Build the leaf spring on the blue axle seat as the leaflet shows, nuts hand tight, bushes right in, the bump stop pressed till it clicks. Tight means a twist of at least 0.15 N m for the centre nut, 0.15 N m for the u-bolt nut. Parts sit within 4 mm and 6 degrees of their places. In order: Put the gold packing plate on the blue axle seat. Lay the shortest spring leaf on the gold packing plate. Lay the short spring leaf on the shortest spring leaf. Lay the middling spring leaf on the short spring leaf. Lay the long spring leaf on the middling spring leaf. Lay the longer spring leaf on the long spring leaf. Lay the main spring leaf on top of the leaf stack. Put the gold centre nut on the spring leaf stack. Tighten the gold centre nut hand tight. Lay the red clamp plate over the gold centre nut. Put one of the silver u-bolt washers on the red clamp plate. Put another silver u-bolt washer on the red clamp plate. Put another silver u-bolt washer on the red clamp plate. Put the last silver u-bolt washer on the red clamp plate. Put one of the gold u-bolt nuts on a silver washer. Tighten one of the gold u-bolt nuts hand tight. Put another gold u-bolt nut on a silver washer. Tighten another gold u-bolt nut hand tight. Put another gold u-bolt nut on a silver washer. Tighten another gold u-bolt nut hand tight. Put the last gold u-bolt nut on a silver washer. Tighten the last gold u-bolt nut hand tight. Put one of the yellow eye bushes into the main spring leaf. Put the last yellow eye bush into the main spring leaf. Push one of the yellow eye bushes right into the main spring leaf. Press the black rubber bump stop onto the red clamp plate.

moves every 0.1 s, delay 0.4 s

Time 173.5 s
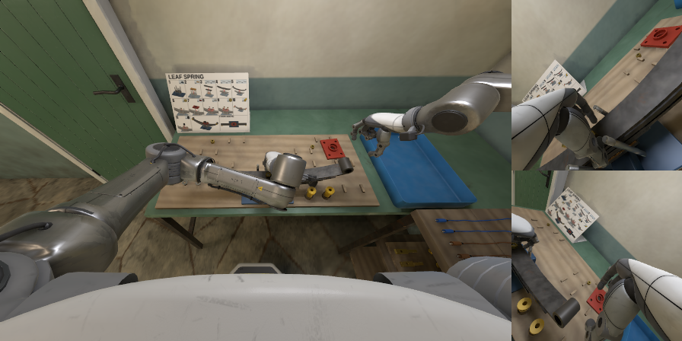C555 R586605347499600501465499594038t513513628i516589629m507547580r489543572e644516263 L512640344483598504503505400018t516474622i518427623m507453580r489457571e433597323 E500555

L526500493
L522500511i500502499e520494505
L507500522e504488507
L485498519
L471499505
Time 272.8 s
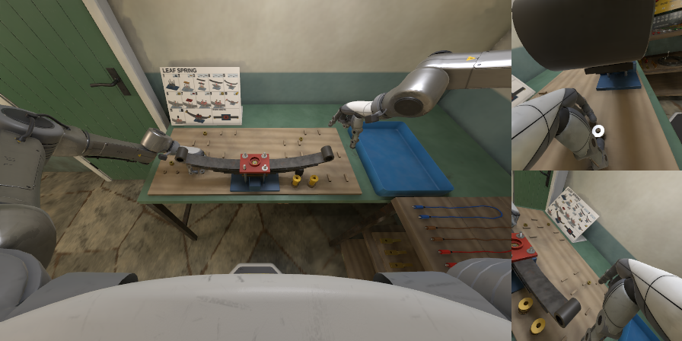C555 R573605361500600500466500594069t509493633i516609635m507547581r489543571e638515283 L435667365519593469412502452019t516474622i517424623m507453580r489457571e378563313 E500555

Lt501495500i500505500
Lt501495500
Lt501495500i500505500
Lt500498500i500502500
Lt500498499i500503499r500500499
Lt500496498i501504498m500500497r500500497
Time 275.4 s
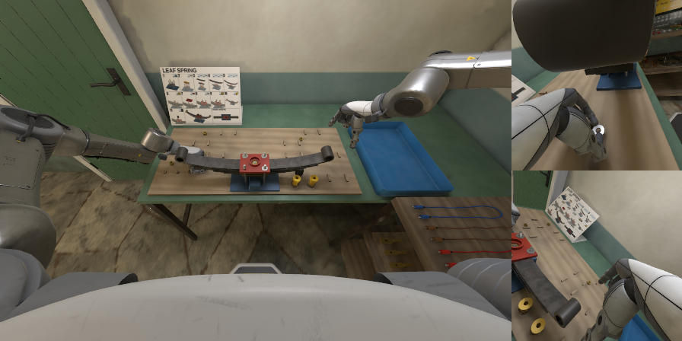C555 R573605361500600500466500594069t509493633i516609635m507547581r489543571e638515283 L436667365519593469412502452006t517465622i518432624m507453573r489456564e378563313 E500555

L500493499
L500491499
L500491498
L500491498
L499494499
hold
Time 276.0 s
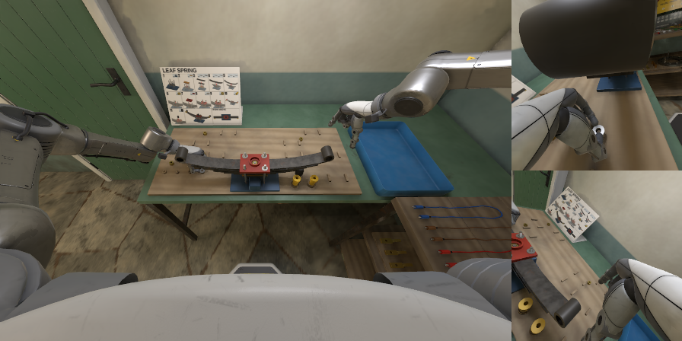C555 R573605361500600500466500594069t509493633i516609635m507547581r489543571e638515283 L436665365519593470412502452006t517465622i518432624m507453573r489456564e378561312 E500555

hold
hold
hold
L500495504
L500490510
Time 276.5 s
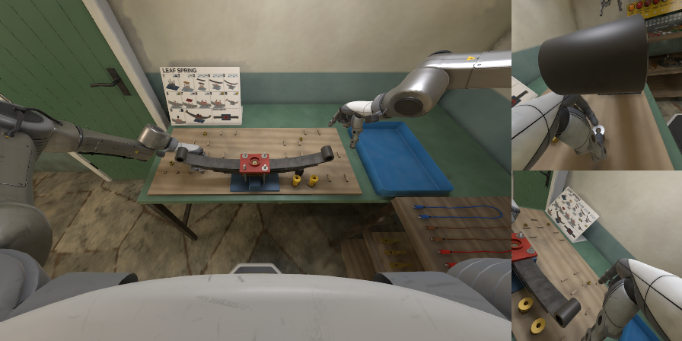C555 R573605361500600500466500594069t509493633i516609635m507547581r489543571e638515283 L435663365519593469412502452006t517465622i518432624m507453573r489456564e377559312 E500555

L500483512
L500476510
L500465509
L500458508
L500453508
L500452507t500495499i501505498m500499499r500499499
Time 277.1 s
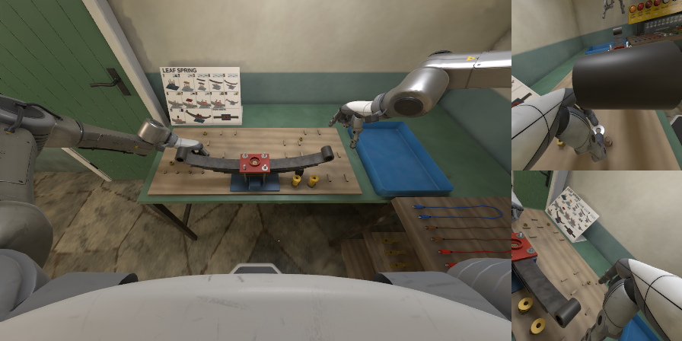C555 R573605361500600500466500594069t509493633i516609635m507547581r489543571e638515283 L435656370519593469412502452006t517465622i518432624m507453573r489456564e378556314 E500555

L504453506499498499500t500494498i501506497m500499498r500499498e502470500
L508457503499496499500t500493498i501507497m500499497r500499498e501472498
L513467498499494499500t500494498i501506497m500500497r500499498e499476495
L517478492499492499500t500493498i501507497m500500498r500499498
L520486489500490499500t500492498i501508497
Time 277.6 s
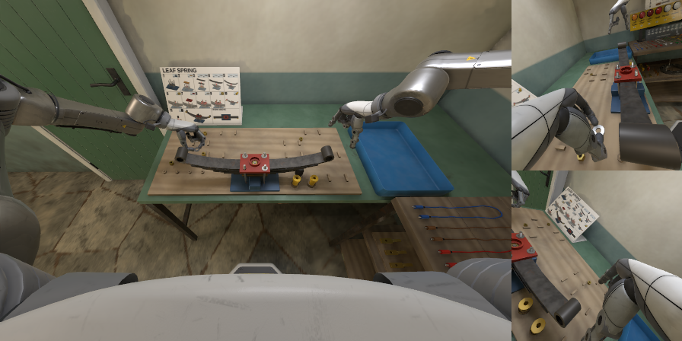C555 R573605361500600500466500594069t509493633i516609635m507547581r489543571e638515283 L436633374519593470413502451006t517465622i518432624m507452572r489455563e377540313 E500555

L521491487500490499500t500492497m500499499
L521494487500490498500t500492497
L521495487499490498500t500492497
L521495486499490498500t500492497
L520495487500490499500t500492497
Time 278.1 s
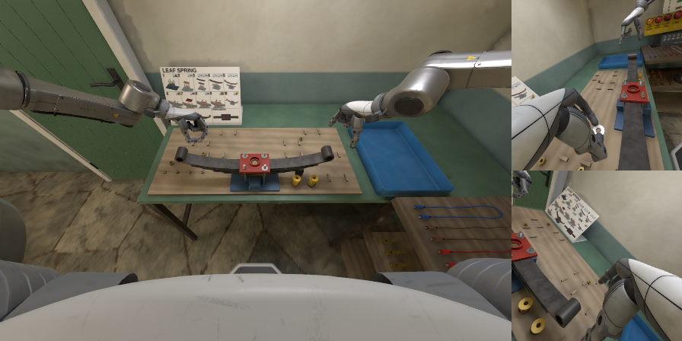C555 R573604361500600500466500594069t509493633i516609635m507547581r489543571e638515283 L445622371525593472421503439007t517465623i518433624m507452568r489453561e374530309 E500555

L520495487500490499500t500492498i502509496
L520495487500490499500t500492498
L520495487500490499500t500492498
L519496487500491499500t500492497
L519496487500491498500t500491497i501508496
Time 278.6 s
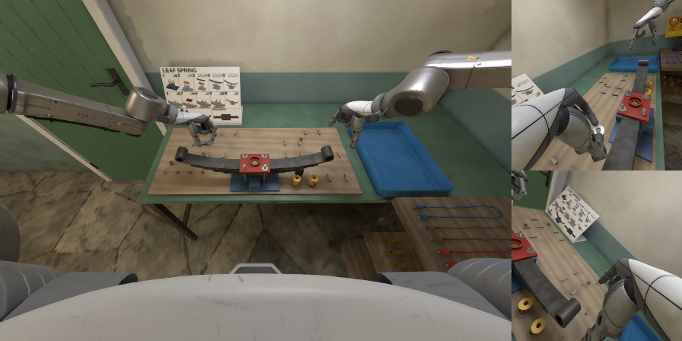C555 R573605361500600500466500594069t509493633i516609635m507547581r489543571e638515283 L456620365532592477434504425007t517465622i518432624m507451568r489453561e372528306 E500555

L520495487500491498500t500491497
L519495488500491499500t500491497
L519496488500491499500t500491497
L519496488500491499500t500491497
L518496488500491499500t500491497
